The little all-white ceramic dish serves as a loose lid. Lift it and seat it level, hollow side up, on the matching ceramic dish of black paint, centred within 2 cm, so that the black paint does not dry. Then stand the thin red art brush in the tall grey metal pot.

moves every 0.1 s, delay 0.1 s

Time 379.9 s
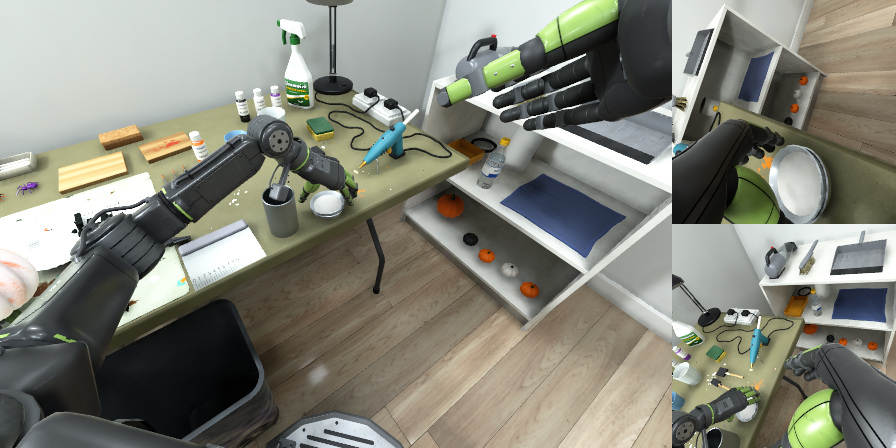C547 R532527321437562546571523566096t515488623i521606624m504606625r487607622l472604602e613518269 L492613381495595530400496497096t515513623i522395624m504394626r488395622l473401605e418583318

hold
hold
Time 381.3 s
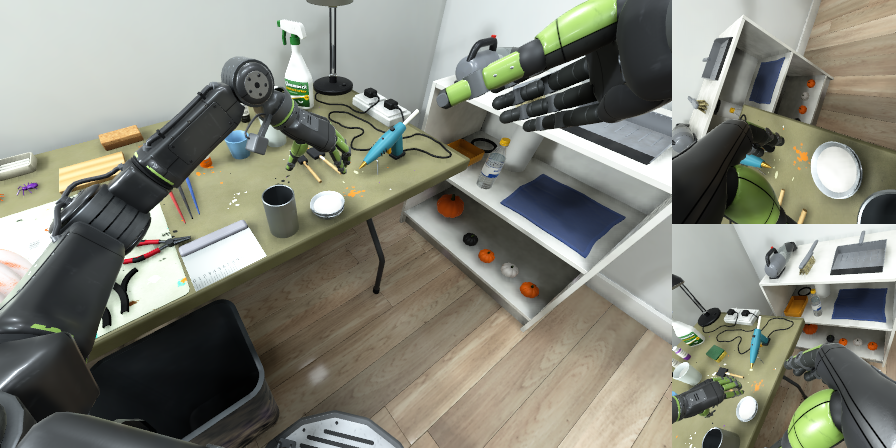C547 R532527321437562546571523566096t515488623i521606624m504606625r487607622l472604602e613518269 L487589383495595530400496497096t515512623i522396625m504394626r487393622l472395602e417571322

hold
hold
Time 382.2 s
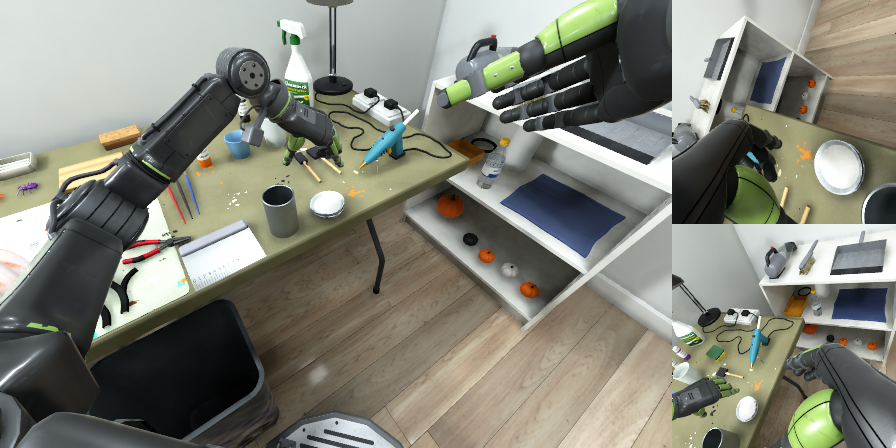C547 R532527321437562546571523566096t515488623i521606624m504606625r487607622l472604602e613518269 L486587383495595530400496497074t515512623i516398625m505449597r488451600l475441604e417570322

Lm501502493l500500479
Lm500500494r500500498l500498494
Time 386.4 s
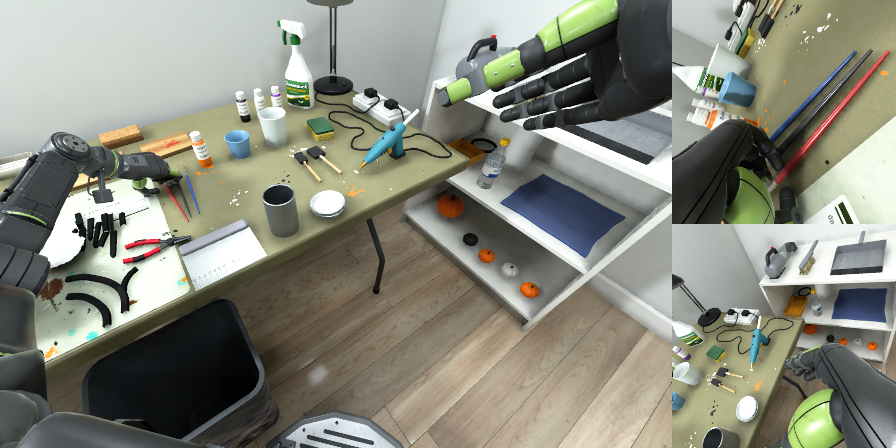C547 R532527321437562546571523566096t515488623i521606624m504606625r487607622l472604602e613518269 L384622399485594531419506442009t518471606i518436608m506457574r490460567l478461560e390576302

hold
L500505498t500496500
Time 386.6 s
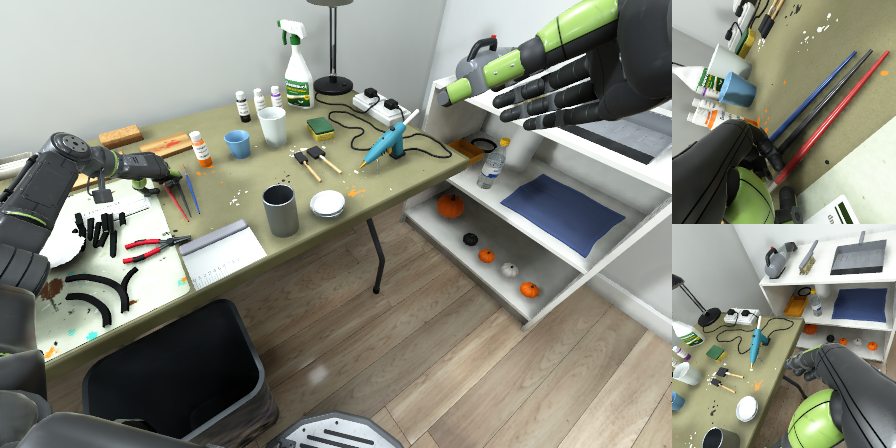C547 R532527321437562546571523566096t515488623i521606624m504606625r487607622l472604602e613518269 L384622399485594531419507442007t518469606i518438608m506457574r490460567l478461560e390576302

L500505498t500497500i501504500
Li500504501
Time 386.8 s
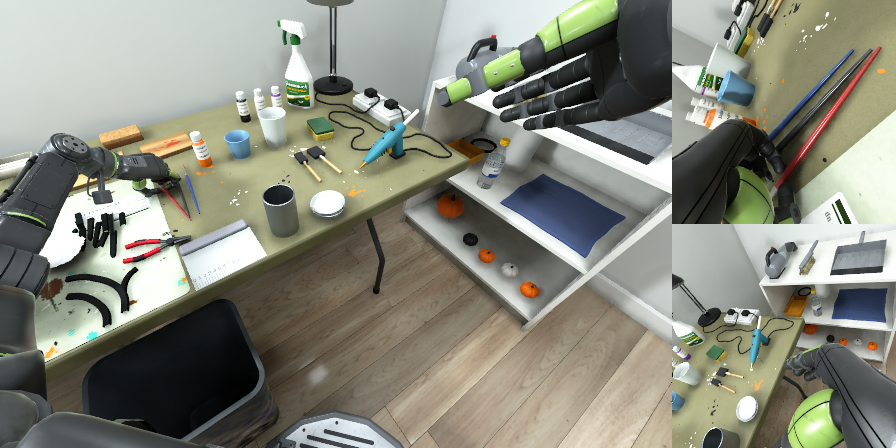C547 R532527321437562546571523566096t515488623i521606624m504606625r487607622l472604602e613518269 L383622399485594531419506442003t517466605i519441607m506457574r490460567l478461560e390576302

Li500504500
Lt500498501i500504501
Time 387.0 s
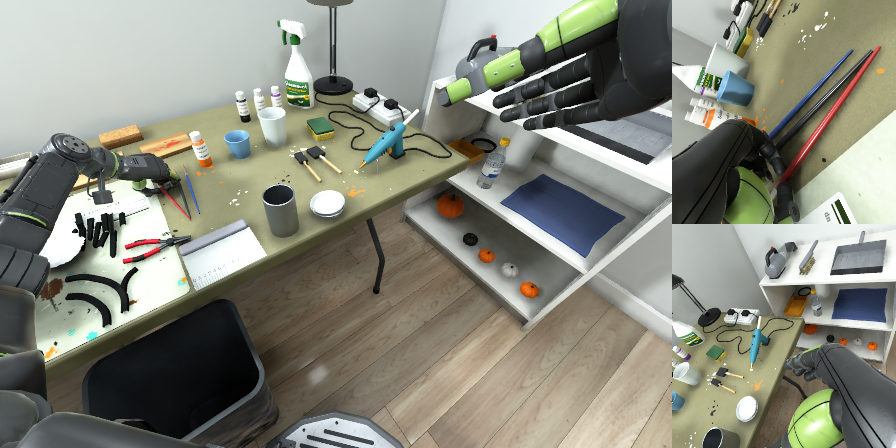C547 R532527321437562546571523566096t515488623i521606624m504606625r487607622l472604602e613518269 L383622399485594530419506442000t517465606i519443607m506457574r490460567l478461560e390576302

Lt500497501i500504501
Lt501500500i500501500r500500499l501500499
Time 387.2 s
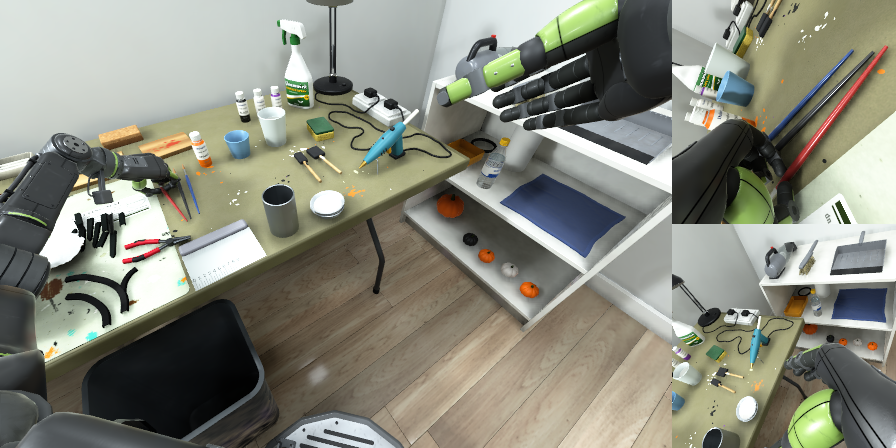C547 R532527321437562546571523566096t515488623i521606624m504606625r487607622l472604602e613518269 L383622399485594530419506442000t517465606i519445607m506457574r490460567l478461560e390576302

Lt501498498i501502498m500500497r500500497l501500498
Ll501500497
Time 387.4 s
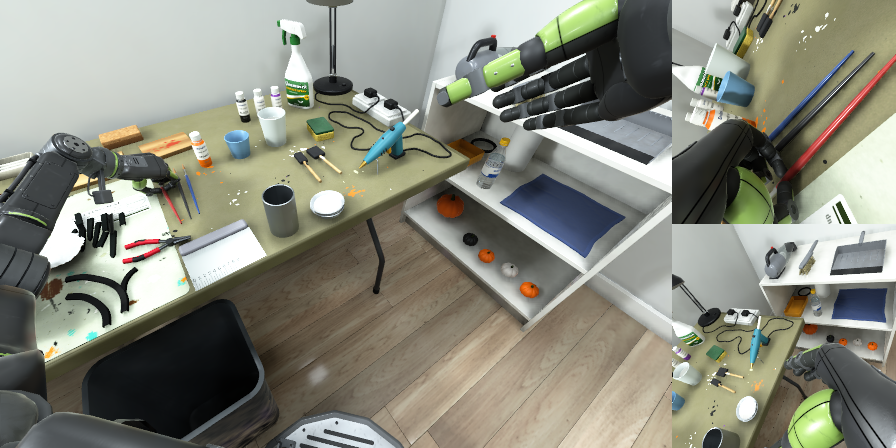C547 R532527321437562546571523566096t515488623i521606624m504606625r487607622l472604602e613518269 L383622399485594530419506442000t517464606i519445607m506457574r490460566l479461560e390576302

Lt501497499i501503499m500500497r500500497
Li500503500m500500497r500500497l500500497
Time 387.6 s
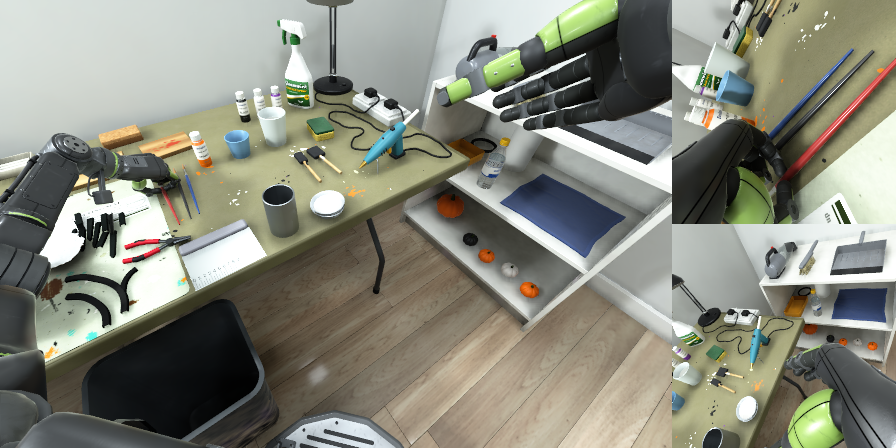C547 R532527321437562546571523566096t515488623i521606624m504606625r487607622l472604602e613518269 L383622399485594530419506442000t517464605i519445606m506457572r490460564l479461558e390576302

hold
L500499498m500500497r500500497l500500498
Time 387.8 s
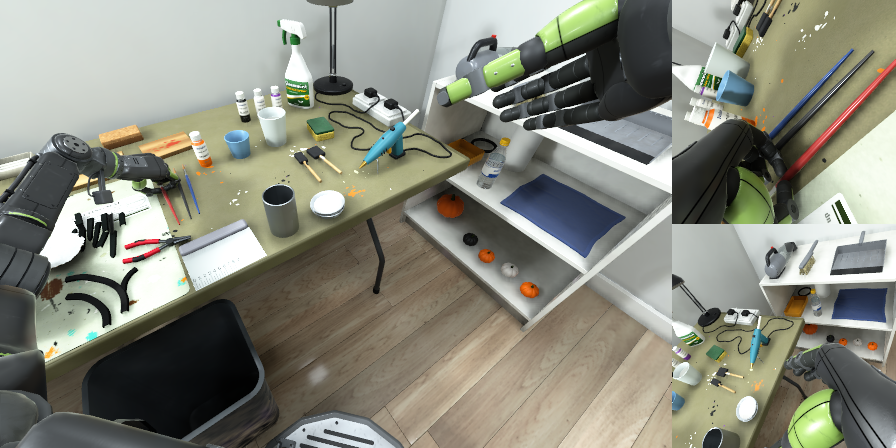C547 R532527321437562546571523566096t515488623i521606624m504606625r487607622l472604602e613518269 L383622399485594530419506442000t517464605i519445607m506457570r490460562l479461556e390576302

L500495498m500500497r500500497l500499498e497495499
L500491499
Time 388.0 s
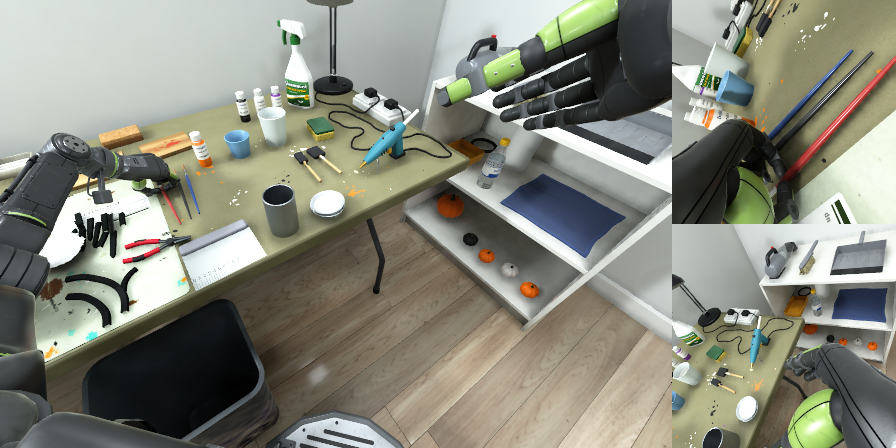C547 R532527321437562546571523566096t515488623i521606624m504606625r487607622l472604602e613518269 L383622399485594530419505442000t517464606i519445607m506456569r490460561l479460555e390576301

L500486499t500498499m500500497r500499498l500499498
L501479499i500502499m500499499
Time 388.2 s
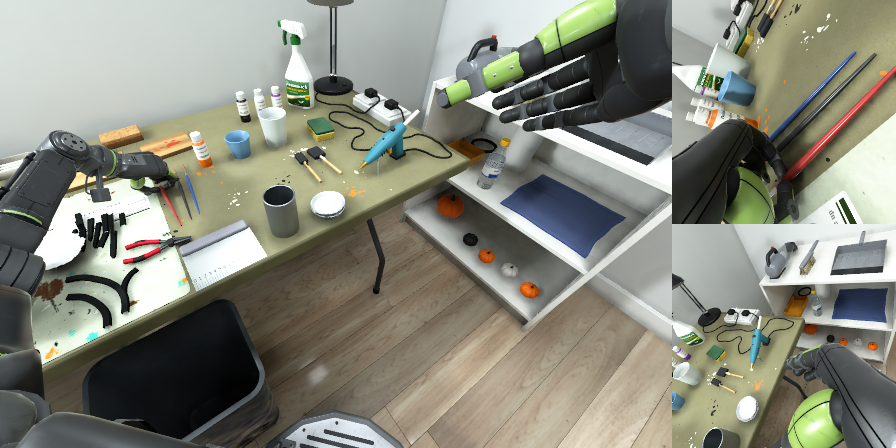C547 R532527321437562546571523566096t515488623i521606624m504606625r487607622l472604602e614518269 L383621398485594530419505442000t517464606i519445607m506456567r490460559l478460554e389575301

L502471499r500499500l500500501
L505462498504502500500m500500502r500499501
